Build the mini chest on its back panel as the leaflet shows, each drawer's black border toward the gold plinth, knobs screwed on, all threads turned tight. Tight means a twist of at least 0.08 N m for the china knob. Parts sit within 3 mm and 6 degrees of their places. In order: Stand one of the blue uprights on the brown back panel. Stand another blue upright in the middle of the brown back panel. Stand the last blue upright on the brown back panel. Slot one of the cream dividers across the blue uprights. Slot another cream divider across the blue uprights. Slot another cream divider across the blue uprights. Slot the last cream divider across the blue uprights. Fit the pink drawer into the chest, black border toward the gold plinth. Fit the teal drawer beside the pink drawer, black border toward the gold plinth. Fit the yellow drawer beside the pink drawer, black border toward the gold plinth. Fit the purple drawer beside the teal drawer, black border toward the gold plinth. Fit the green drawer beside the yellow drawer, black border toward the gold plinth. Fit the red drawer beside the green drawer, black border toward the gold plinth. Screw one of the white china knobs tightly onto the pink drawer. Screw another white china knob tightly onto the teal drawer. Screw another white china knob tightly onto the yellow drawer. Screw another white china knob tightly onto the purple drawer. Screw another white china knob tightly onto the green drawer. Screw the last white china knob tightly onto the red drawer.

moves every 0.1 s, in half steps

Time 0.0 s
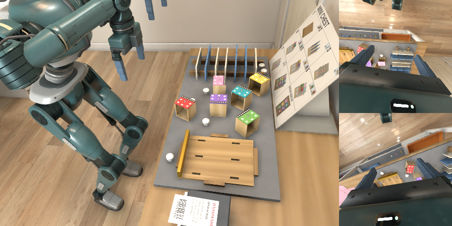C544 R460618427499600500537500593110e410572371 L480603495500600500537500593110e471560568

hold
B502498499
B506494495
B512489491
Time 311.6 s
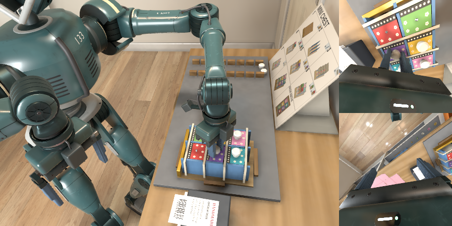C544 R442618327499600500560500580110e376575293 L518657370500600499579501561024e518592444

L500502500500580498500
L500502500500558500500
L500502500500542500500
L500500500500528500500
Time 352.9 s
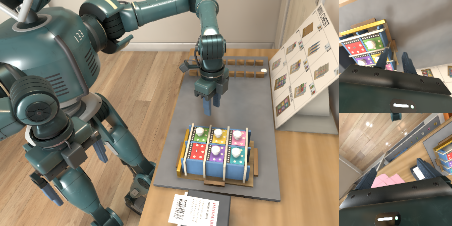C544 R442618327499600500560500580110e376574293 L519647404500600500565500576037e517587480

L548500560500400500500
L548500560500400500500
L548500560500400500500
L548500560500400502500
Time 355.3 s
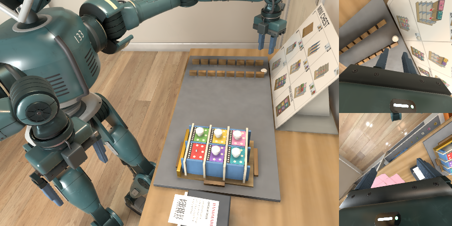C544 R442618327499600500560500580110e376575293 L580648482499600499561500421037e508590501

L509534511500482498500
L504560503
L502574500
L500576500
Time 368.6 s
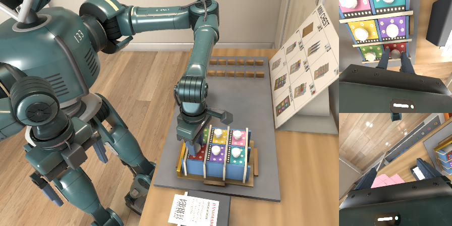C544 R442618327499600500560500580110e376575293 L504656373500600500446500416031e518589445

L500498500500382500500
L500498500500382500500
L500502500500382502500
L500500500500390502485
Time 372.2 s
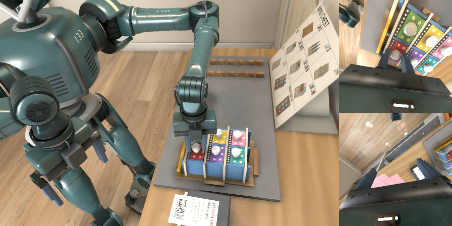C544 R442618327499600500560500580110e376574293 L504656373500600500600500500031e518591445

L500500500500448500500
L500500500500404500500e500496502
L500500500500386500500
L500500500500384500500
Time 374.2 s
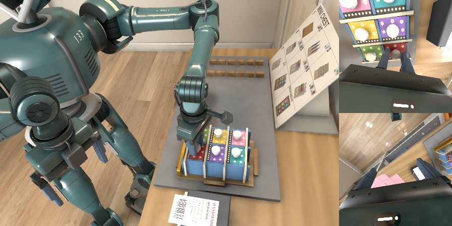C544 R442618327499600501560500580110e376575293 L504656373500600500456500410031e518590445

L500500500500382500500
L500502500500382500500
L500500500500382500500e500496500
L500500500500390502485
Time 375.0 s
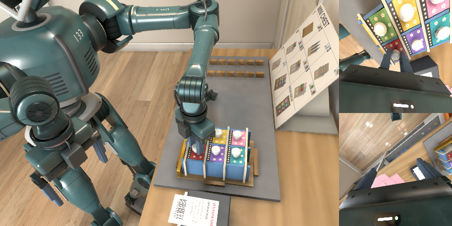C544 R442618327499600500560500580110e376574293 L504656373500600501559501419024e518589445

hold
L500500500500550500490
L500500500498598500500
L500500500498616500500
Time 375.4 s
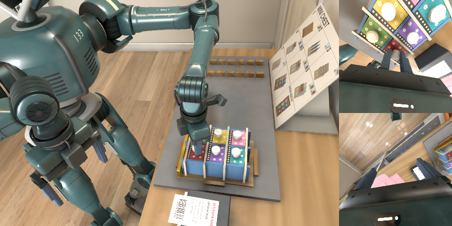C544 R442618327499600500560500580110e376574293 L504656373499600500516500401023e518589445

L500500500500618500500e500498502
L500500500500618498500
L500500500500618498500
L500500500500618500500
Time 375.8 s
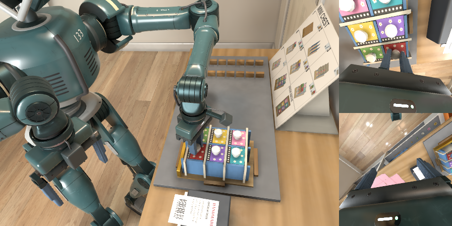C544 R442618327499600500560500580110e376574293 L504656373500600501433500426023e518590445

L500500500500618500500
L500500500498618500500e500498502
L500500500498618500500
L500500500500618500500
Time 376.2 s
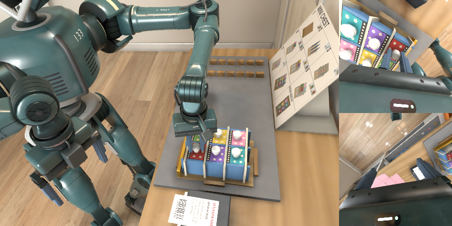C544 R442618327499600500560500580110e376574293 L504656373500600500400500506023e518590445

L500500498500618500500
L500500498500618500500
L500500500498618500500
Re500500502 L500500500498618500500e500496502
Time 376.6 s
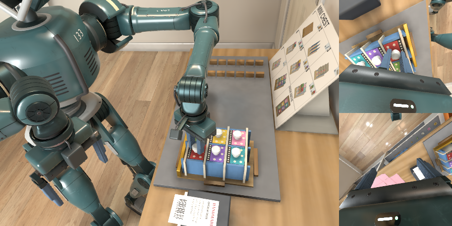C544 R442618327499600500560500580110e376574293 L504656373500600501433499574023e518590445

L500500500498618500500
L500500500500618500500
L500502500500618500500
L500502500500618500500
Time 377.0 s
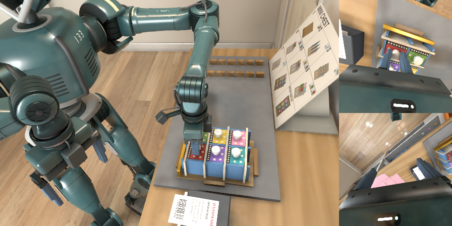C544 R442618327499600500560500580110e376574293 L504656373500600500515500599023e518590445

L500500500500618500500e500498500
L500500500500618500500
L500502500500618500500
L500502500500618500500
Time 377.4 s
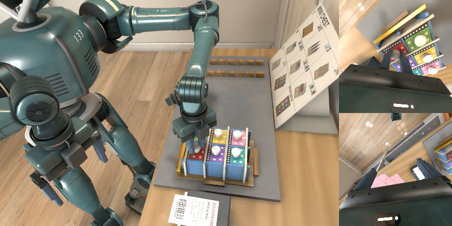C544 R442618327499600500560500580110e376574293 L504656373500600500591500540023e518591445

L500500500500610500510
L500500500500568500508
L500500500500524500500
hold
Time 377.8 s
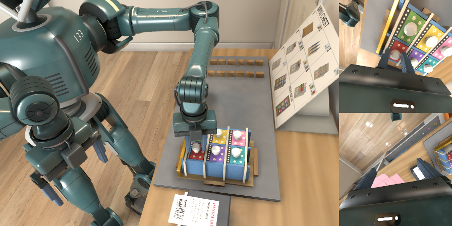C544 R442618327499600500560500580110e376574293 L504656373499600500600501500031e518591445

L500500500500492500500
L500500500500450500500e500494500
L500500500500406500500
L500500500500386500500
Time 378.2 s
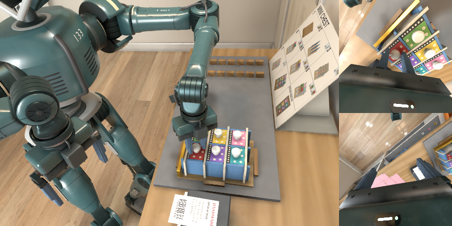C544 R442618327499600500560500580110e376574293 L504656373500600500589500545031e518590445

L500500500500382500500
Re500500502 L500500500500382500500e500494498
L500500500500382502500
L500500500500382502500
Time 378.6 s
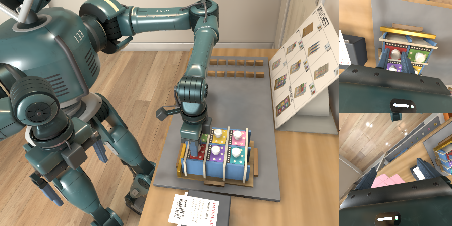C544 R442618327499600501560500580110e376574293 L504656373499600500521500598031e518590445

L500500500500382500500
L500500500500382500500
L500500500500382502500
L500500500500382502500e500496500
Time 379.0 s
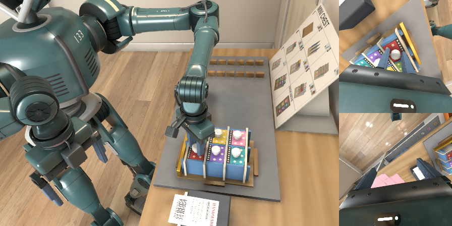C544 R442618327499600500560500580110e376574293 L504656373499600500437499578031e518591445

Re504506499 L500500500500382500500
L500500500500382500500
L500502500502382500500
L500500500502382500500e500496498
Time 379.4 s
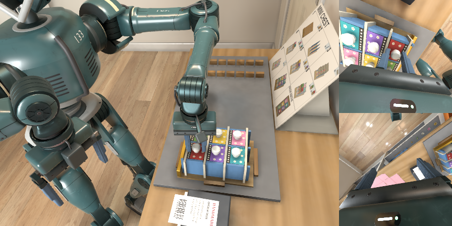C544 R442618327499600500560500580110e376575293 L504656373500600501400500500031e518590445

L500500500500382500500
L500500500500382500500
L500500500500382500500e500498502
L500500500500382500500
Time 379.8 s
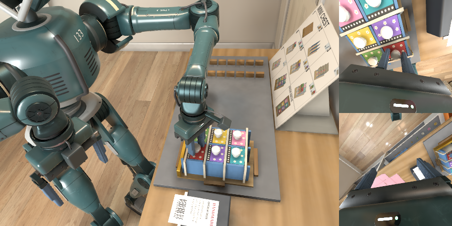C544 R442618327499600500560500580110e376574293 L504656373500600500437500422031e518590445

L500500500500382500500
L500500500500382502500e500496500
L500500500500382502500
L500500500500382500500
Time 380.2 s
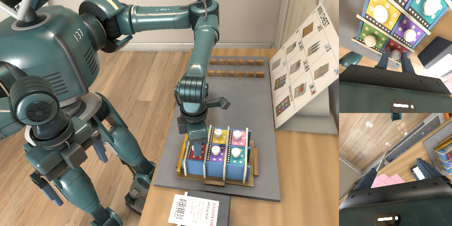C544 R442618327499600500560500580110e376574293 L504656373499600500521500402031e518589445

L500500500502390500485
L500500500500432500500
L500500500500476500500
hold
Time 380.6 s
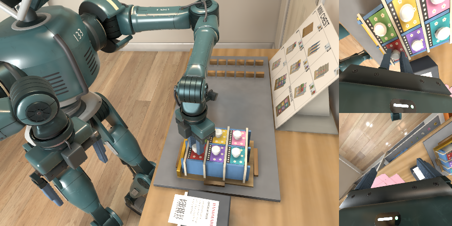C544 R442618327499600500560500580110e376574293 L504656373500600500559500419024e518590445

L500500500500508500500
L500500500500550500500
L500500500500594500490e498496498
L500500500500614500500
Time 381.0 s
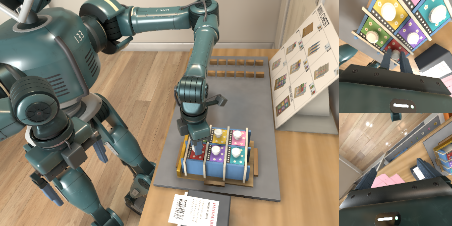C544 R442618327499600500560500580110e376575293 L504656373500600500516500401024e518589445

L500500500500618500500
L500500500500618500500
L500502500498618500500e500496498
L500502500498618500500
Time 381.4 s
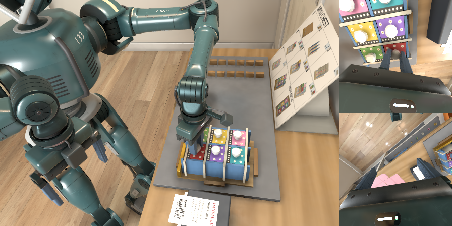C544 R442618327499600500560500580110e376575293 L504656373499600500433500426024e518589445

L500500500498618500500
L500500500500618500500
L500502500500618498500
L500502500498618500500
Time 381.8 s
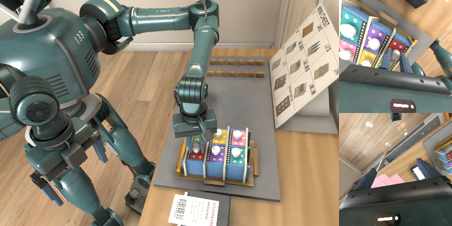C544 R442618327499600500560500580110e376575293 L504656373500600501400500505024e518590445

L500502500498618500500e500496500
L500502500500618500500
L500502500500620500500
L500502500500618500500
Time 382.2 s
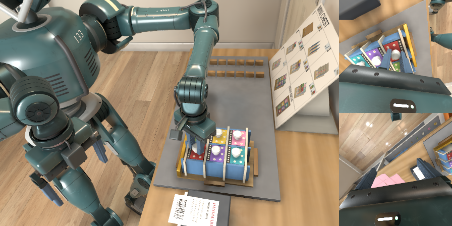C544 R442618327499600500560500580110e376575293 L504656373500600501433499574024e518590445

L500502500498618500500
L500502500498618500500
L500502500500618500500
L500502500500618500500e500498500
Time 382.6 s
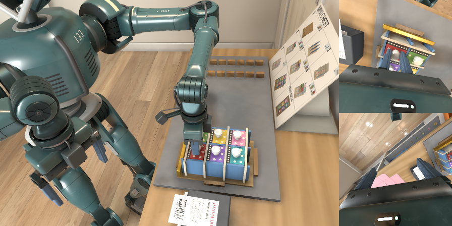C544 R442618327499600500560500580110e376575293 L504656373500600501526500597024e518591445

L500502500500618500500
L500502500500618500500
L500502500500618500500
L500502500500618500500
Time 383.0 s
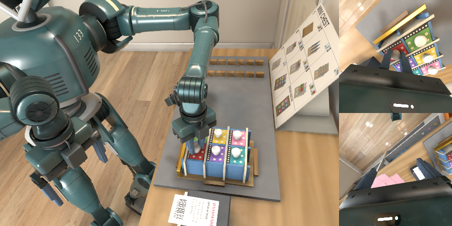C544 R442618327499600500560500580110e376574293 L504656373500600500591500541024e518591445

L500502500500610500510
L500502500500570500508
hold
L500498498500504500500
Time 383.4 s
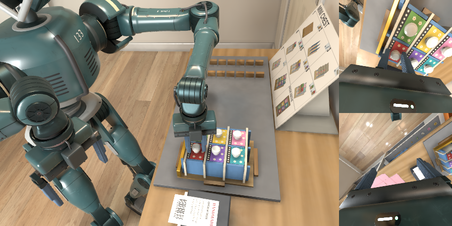C544 R442618327499600500560500580110e376574293 L504657373500600500600500500032e518591445

hold
hold
hold
L500500500500450500500e500494502
L500500500500400502500
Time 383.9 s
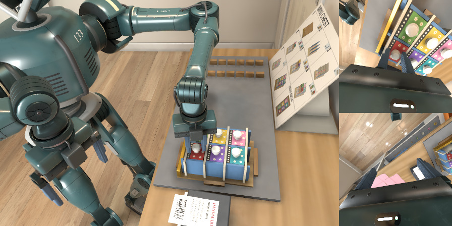C544 R442618327499600500560500580110e376574293 L504656373500600500599500514032e518591445

L500500500500384502500
L500500500500382500500
Re500500502 L500500500500382500500e500494500
L500500500500382500500
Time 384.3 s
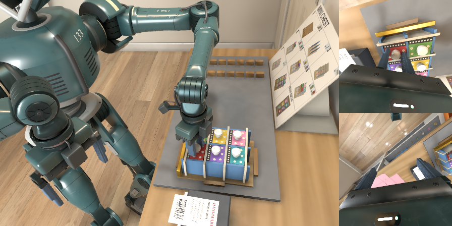C544 R442618327499600500560500580110e376574293 L504657373500600500552500586032e518590445

L500500500500382500500
L500500500500382500500
L500502502500382502500
L500500500500382502500
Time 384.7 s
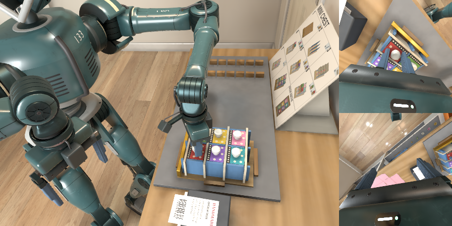C544 R442618327499600500560500580110e376574293 L504656373500600500466500594032e518591445

L500500500500382500500e500496500
L500500500500382500500
L500500500500382500500
L500500500500382502500
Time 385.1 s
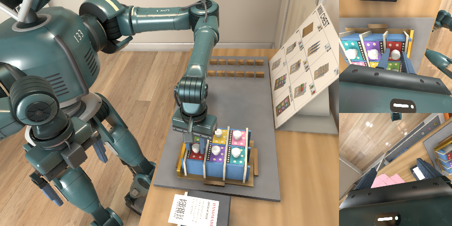C544 R442618327499600500560500580110e376574293 L504656373500600500410500543032e518590445

L500500500500382500500e500496500
L500500500502382500500
L500500500500382500500
L500502500500382502500
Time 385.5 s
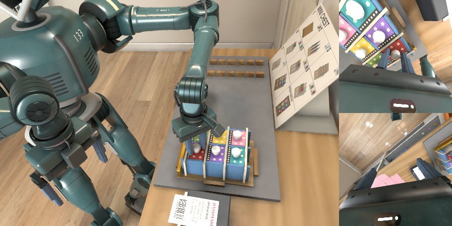C544 R442618327499600500560500580110e376574293 L504656373500600500415500447032e518590445

L500500500500382502500e500496500
Re502508500 L500498500502382500500
L500498500502384500500e500496500
L500500500500382500500
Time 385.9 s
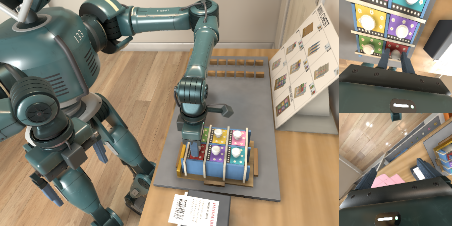C544 R442618327499600501560500580110e376575293 L504656373499600501487501401032e518590445

L502500500500382500500
L500502500500390500485
L500500500500430500500e500496500
hold
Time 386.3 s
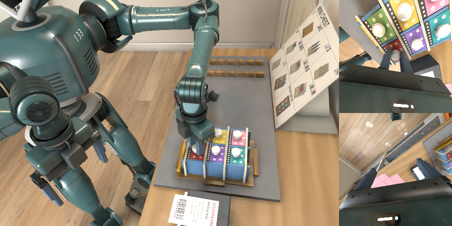C544 R442618327499600500560500580110e376574293 L504656373500600500558500418024e518590445

hold
L500500500500508500500
L500500500500550500500
L500500500500594500490
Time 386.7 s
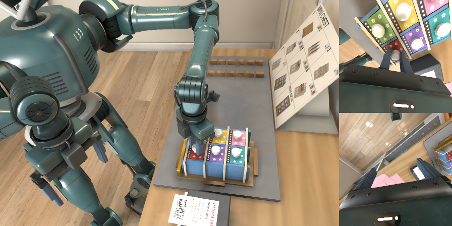C544 R442618327499600500560500580110e376574293 L504656373500600500545500411024e518589445

L500500500500614500500
L500500500500618500500
L500500500500618500500
L500500500500618500500e498496498
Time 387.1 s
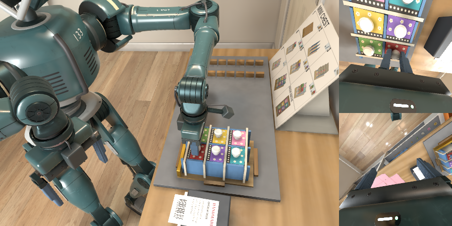C544 R442618327499600500560500580110e376574293 L504656373499600500461500408024e518590445

L500500500500618498500
L500500500500618498500
L500502500500618500500
L500502500500618500500e500496498
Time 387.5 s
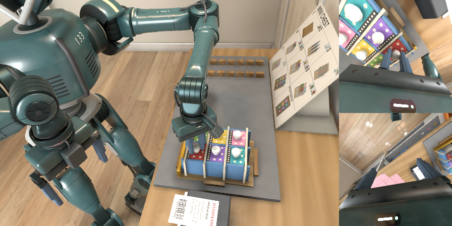C544 R442618327500600500560500580110e376575293 L504656373500600501408500462024e518590445

L500502500498618500500
L500502500498618500500
L500502500500618500500
L500502500500618500500
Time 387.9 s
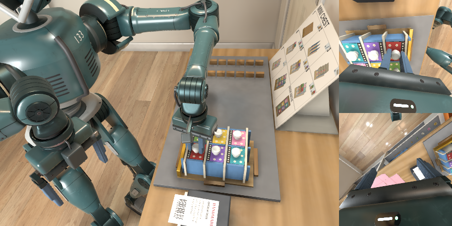C544 R442618327499600500560500580110e376575293 L504657373500600501418499557024e518590445

L500502500498618500500
L500502500498618500500e500498502
L500502500498618500500
L500502498500618500500
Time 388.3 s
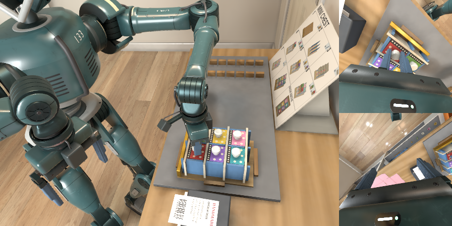C544 R442618327499600500560500580110e376575293 L504657373500600500482499598024e518590445

L500502498500618500500
L500502500498618500500
L500502500498620500500
L500502500500618500500e500498500
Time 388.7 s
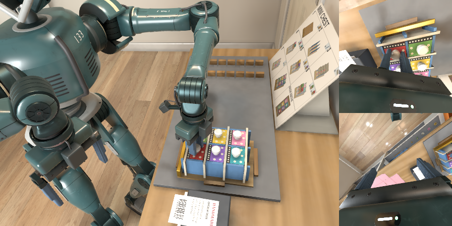C544 R442618327499600500560500580110e376575293 L504657373500600500572500569024e518591445

L500500500500600500500
L500500500500580500500
L500500500500558500500
L500500500500542500500
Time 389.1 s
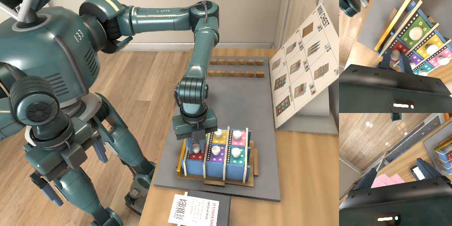C544 R442618327499600500560500580110e376575293 L504657373499600500599501516024e518591445

L500500500500528500500
L500500500500518500500
L500500500500512500500
L500500500500508500500
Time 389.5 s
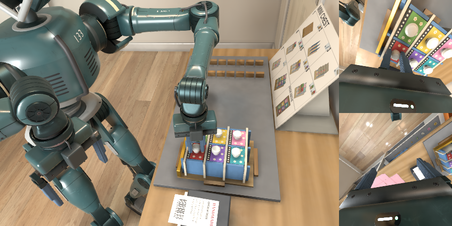C544 R442618327499600500560500580110e376575293 L504657373499600500600501502024e518591445

hold
hold
L500500500500502500510
L500500500500502500508
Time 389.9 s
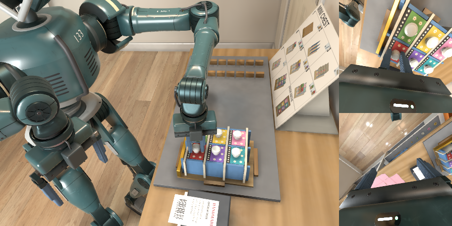C544 R442618327499600500560500580110e376575293 L504657373499600501600501501023e518591445

hold
hold
L500498500
L500490500
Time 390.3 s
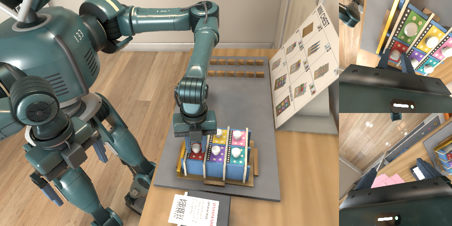C544 R442618327499600500560500580110e376575293 L504656373499600501600501500031e518591445

L500474500500500500529
L500442502
L501416508500496500500e500456514
L505412528500486500500e500450528
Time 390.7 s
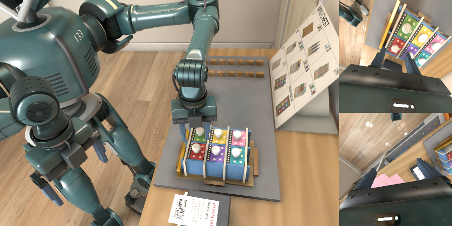C544 R442618327499600500560500580110e376575293 L504642374499600500600501502057e518585446

L511426553500474500500
L519454586500458500500
L524482612500444500500
L526496624500438500500
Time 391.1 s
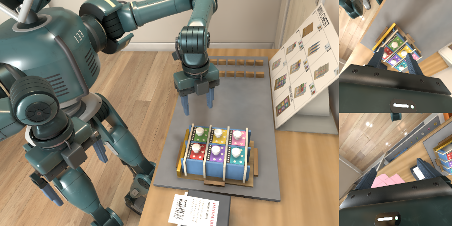C544 R442618327499600501560500580110e376575293 L508634394500600499593500536060e519580465

L526500624502438500500
L523502616502442502500
L521502604500448502500
L515502573500462500500
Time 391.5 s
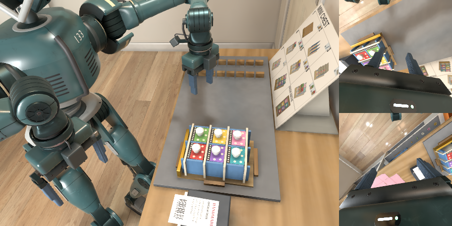C544 R442618327499600501560500580110e376575293 L512634416500600499574501568060e513584491

L507502541502480500500
L504500516502492500500
L502500504
hold
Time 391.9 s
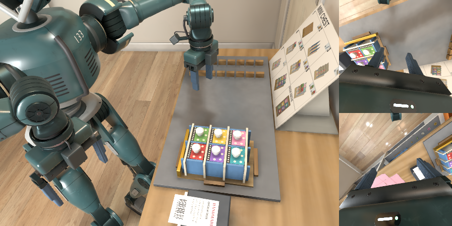C544 R442618327499600500560500580110e376575293 L513634421500600500567500575060e510585496

hold
hold
hold
hold
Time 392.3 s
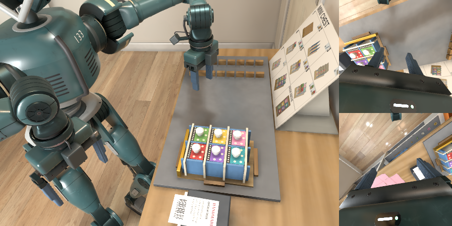C544 R442618327499600500560500580110e376575293 L513634421500600500567500575060e510585496

hold
hold
hold
hold
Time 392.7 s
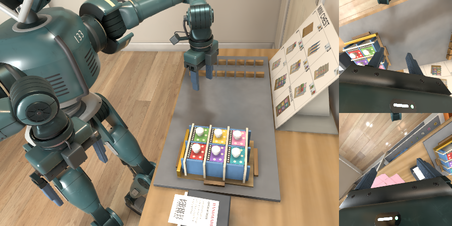C544 R442618327499600500560500580110e376575293 L513634421500600500567500575060e510585496

done
